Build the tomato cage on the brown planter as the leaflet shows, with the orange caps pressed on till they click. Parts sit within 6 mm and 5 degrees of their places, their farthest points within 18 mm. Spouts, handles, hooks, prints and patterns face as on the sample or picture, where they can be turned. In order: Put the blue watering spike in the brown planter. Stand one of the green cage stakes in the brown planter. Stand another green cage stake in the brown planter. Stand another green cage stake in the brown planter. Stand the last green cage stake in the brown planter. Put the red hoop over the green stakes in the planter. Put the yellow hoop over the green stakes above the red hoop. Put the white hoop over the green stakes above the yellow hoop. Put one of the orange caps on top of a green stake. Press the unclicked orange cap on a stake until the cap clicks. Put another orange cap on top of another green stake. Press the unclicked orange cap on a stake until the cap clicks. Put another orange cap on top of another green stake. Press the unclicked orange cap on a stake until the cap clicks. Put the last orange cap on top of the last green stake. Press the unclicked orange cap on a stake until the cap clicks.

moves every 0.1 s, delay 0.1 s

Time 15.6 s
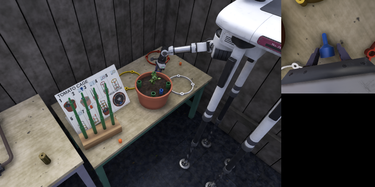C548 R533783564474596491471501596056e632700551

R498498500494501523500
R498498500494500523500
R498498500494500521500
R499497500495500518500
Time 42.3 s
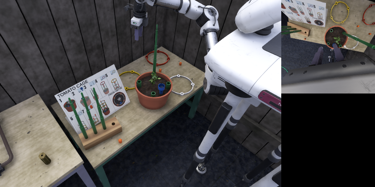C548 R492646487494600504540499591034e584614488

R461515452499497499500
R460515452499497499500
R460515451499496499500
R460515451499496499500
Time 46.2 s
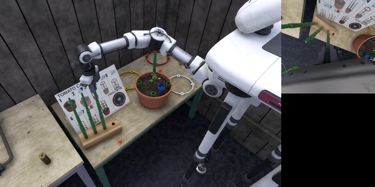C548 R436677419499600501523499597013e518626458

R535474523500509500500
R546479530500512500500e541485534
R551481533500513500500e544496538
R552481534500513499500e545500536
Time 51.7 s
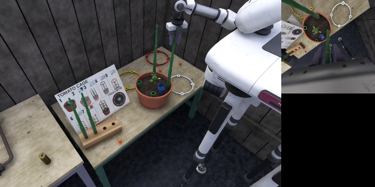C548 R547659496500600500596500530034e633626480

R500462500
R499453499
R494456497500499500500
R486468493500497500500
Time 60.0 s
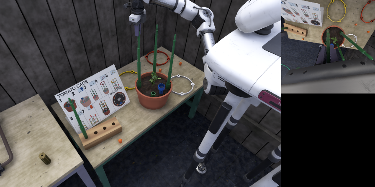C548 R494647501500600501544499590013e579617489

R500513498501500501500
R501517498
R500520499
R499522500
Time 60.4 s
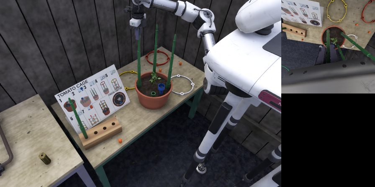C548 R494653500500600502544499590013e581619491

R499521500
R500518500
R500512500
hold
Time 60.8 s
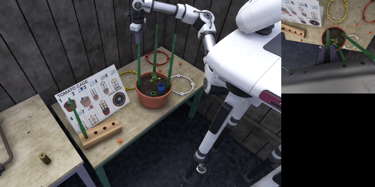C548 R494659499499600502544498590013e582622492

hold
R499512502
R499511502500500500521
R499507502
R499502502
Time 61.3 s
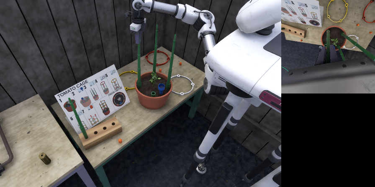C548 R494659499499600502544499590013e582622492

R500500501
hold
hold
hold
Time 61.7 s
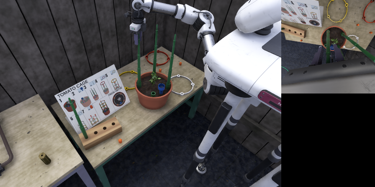C548 R494659500499600502544499590034e582622492

hold
hold
hold
R500490500
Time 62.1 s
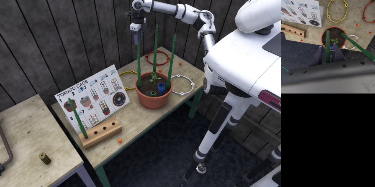C548 R494659500499600502544499590034e582622492

R500479500
R500464500
R499455499
R497457496
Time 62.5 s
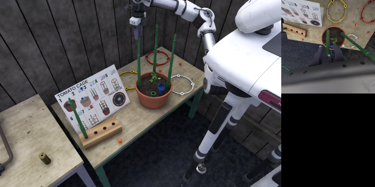C548 R494647500499600502544499590034e580618490

R492466491500499500500
R483484481500498501500
R473499470500497501500
R465510461501496502500
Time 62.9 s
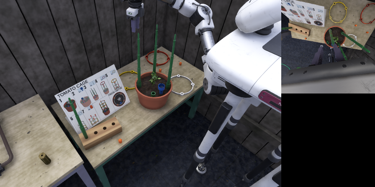C548 R489636494498600502543499590034e574611486

R461514457501496502500
R460516455500496502500
R460516454500496502500e465507492
R460516454500495503500e464508490
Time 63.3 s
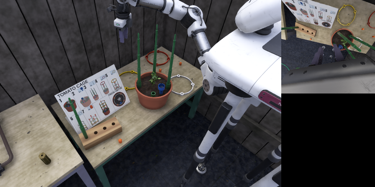C548 R472642476496600503537499593034e562612483

R460516455500495503500e463507487
R460515455500496503500
R460515455501496502500
R459515455501496502500
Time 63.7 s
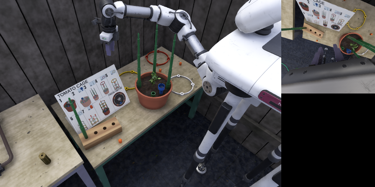C548 R455648456492600503531500595034e546614477

R459516455500496503500
R460516455500496503500
R460516455500496503500
R460515454500496503500
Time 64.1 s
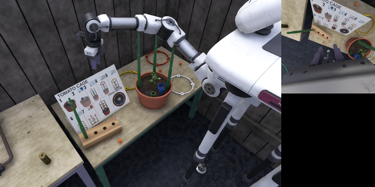C548 R438655437489599503525500597034e530617466

R460516455501495503500
R459516455501495503500
R460516455500496502500
R463514459500496502500
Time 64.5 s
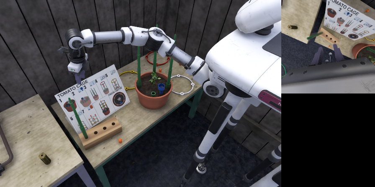C548 R421662418485599503518500598034e514622450

R467513464500497503500
R475509474500498502500
R484507483500498501500
R492503492500499501500
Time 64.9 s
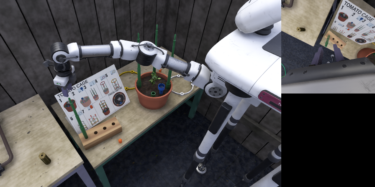C548 R409666404483599502514500599034e504628429

hold
hold
hold
hold
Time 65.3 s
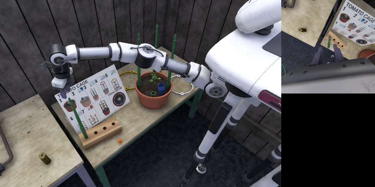C548 R408667402482598502514500599034e503629426

R500508500501500501500
R499517500502500502500
R499528500
R499534500501500501500
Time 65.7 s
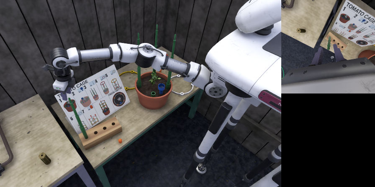C548 R408671402481598504514499599034e503630428

R500535500
R500532500500500500466
R500524500
R500517500
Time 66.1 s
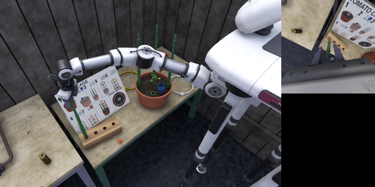C548 R407686402480598505514498599034e503635433

R500508500
hold
R500503500
hold
hold
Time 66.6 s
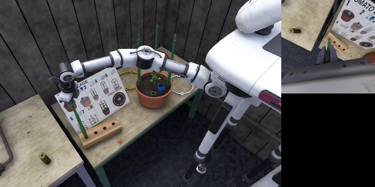C548 R407688402480598504514498599013e503637434

R500493500
R500481500
R501466500
R504458502
R513461508
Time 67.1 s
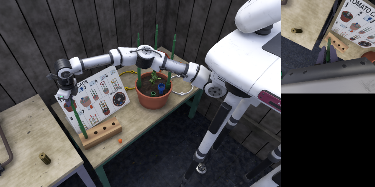C548 R408681402481598504514498599013e503634432

R524469515
R538477524500499500500
R549482531
R554484534
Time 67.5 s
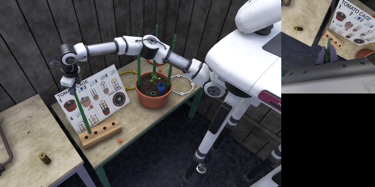C548 R417667408480598504513498599013e510625443

R555485534e539497553
R555485534500499499500e540503549
R554485535
R555485534499499499500
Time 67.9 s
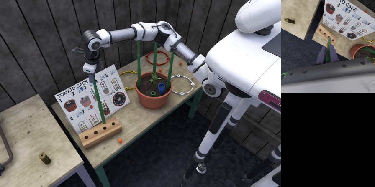C548 R439661422480598504512499599013e527622466

R555485533
R555485533
R554485534500499499500
R554485534
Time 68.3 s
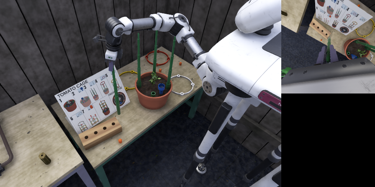C548 R462655436481598503512500599013e548620481

R555485534500499499500e553506521
R555485534e555507517
R554486534e559501511
R554486533500499500500e560502507
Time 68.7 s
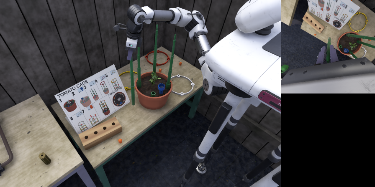C548 R485649451481598503510499599013e571621490

R554485533
R550486531500499500500
R544488528e547504497
R533491520e537501495
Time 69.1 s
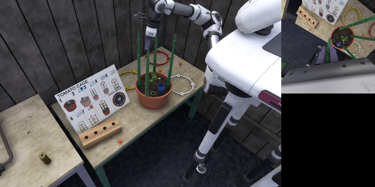C548 R507643464481598503510499600013e595623492

R522493513e526495493
R510497507e514495495
R503499503501500500500
hold
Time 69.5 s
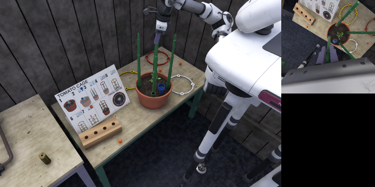C548 R517640471481598502509499600013e607622490

hold
hold
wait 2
R498507498
R496514497
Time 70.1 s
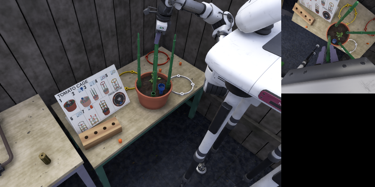C548 R517640471481598503509498600013e607622490

R497516497
R498513498
R500511500
R500512501
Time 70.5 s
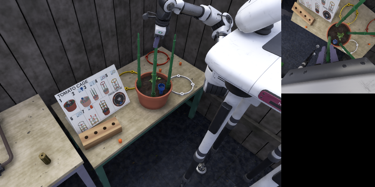C548 R516646470481598503509498600013e607624491

R500514501499500500500
R500516501
R500519501
R500521501
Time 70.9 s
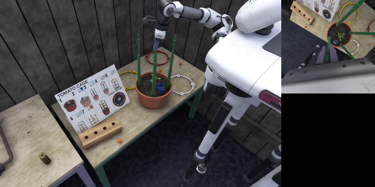C548 R516651470481598503509499600013e608627492

R500521500
R500518500
R500511500
hold
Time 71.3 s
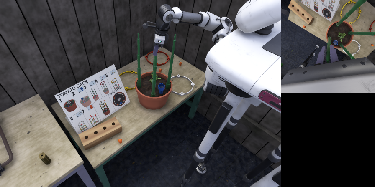C548 R516658470481598503509499600013e609631492

hold
R499505501499500499521
R499501501
R500500500
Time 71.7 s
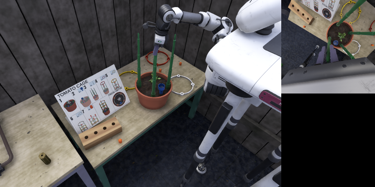C548 R516658470481598503509499600013e609631492

R500500500500500500500
hold
hold
R500499500
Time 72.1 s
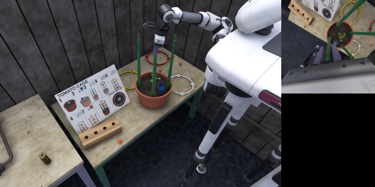C548 R516658470481598503509499600032e609631492

hold
hold
hold
R500491500
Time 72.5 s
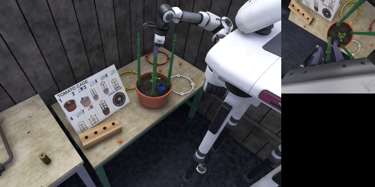C548 R516658470481598502509499600034e609631492

R500481500
R500468499
R500458499
R499454496500498500500
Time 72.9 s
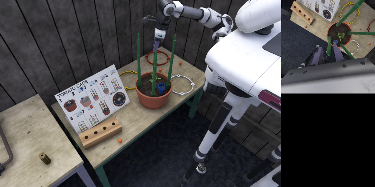C548 R516648470481598502509499600034e608627491

R496458491500496500500
R489468479500492500500
R483477466500489500500
R478483456500485500500
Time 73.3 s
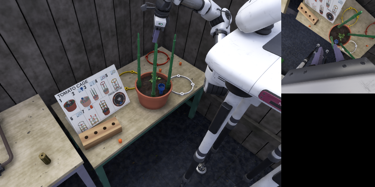C548 R513632464481598501501499600034e602617489

R476485451499483500500e458486496
R475485448499482500500
R475486449499482500500
R477487454500484500500
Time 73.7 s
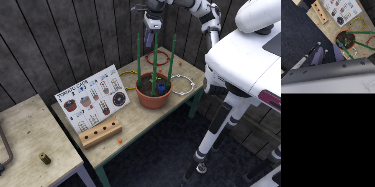C548 R503625443482598496477500597034e586610486

R481489461500486500500
R486492471500490500500
R491495481499494500500
R495497491499497500500
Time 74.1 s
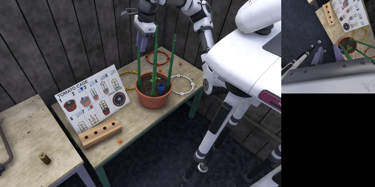C548 R496621428483598493460500591034e571605481

hold
hold
hold
B500498498
B500492491
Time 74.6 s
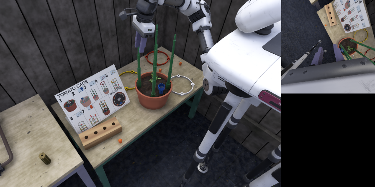C548 R495620426483598492458500591034e569604480

B499484482
B499475473
B498469466
B498464461
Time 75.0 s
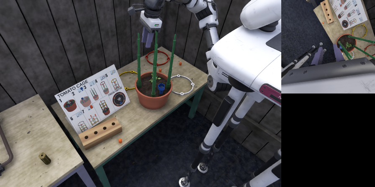C548 R505620439483598493463500593034e579604486

B497462458
B497461458
B497463459
B498467463
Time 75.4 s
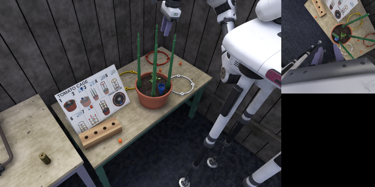C548 R528620463482598495475500597034e607604500

B498473469
R499501499 B499480477
B499487486
B501495494
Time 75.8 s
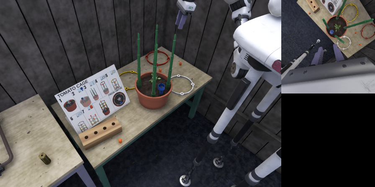C548 R546620477482598496483500599034e630604509

B509501497
B523504495
B537504492
R499502504500500500500 B548504489
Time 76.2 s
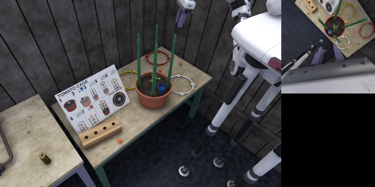C548 R545620483482598497485500599034e631604513

B557504486
B562505485
B562505485
B559505486
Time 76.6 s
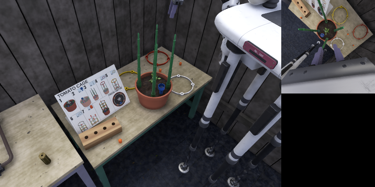C548 R537620509481598498489500599034e625604534

B553504487
B544504489
B532503492
B518502495
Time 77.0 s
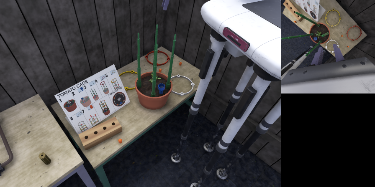C548 R530621532481598498492500600034e619604555

hold
hold
hold
hold
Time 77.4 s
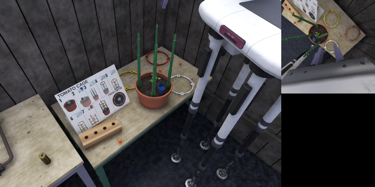C548 R530620534481598499493500600034e618604559

hold
hold
hold
R501509505500504500493e500509506
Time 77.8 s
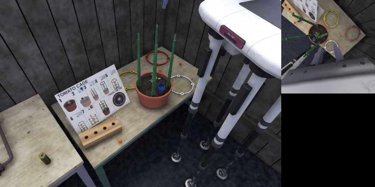C548 R530620535481598499493500600034e618604559

R502521511499510500500e502519512
R504535517498517499500e510521512
R505545522498522499500e519518508
R506553525498526499500
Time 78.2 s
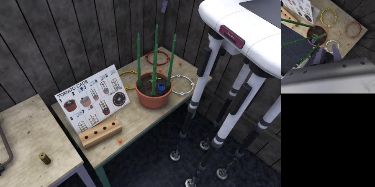C548 R531631540482598500511502599027e620610562

R507557527498527499500
R507558529498528498500e516526509
R507558529498528498500e511532512
R507558528498528499500e512527508
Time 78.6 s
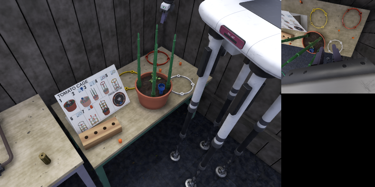C548 R534655552485599504548504587027e629618565

R507557528499528499500e513518504
R507557527498528499500e510516503
R507558528498529499500e507516503
R507558528498529499500e504519504
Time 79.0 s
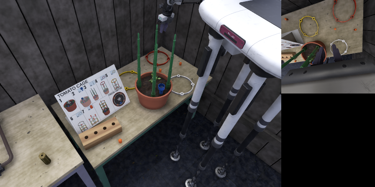C548 R537680563489599506579505561027e633628568

R507558528498528498500e502521505
R507558528498528498500e500523506
R506558527498528499500
R506557527499528499500
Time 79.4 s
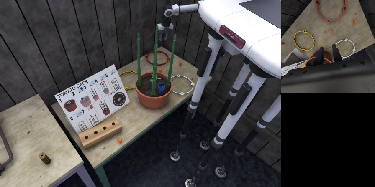C548 R541705575494600506597504523027e634637570

R507558527499528499500
R507558527498528499500
R507558528498528499500
R508557527498528499500
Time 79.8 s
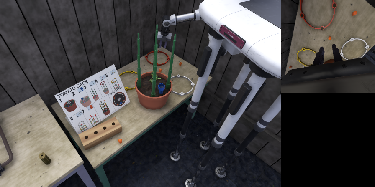C548 R544730587498600505598503482027e633648572

R509557526498528499500
R511558525498528499500e496538499
R513557525498528500500
R515553522499526500500
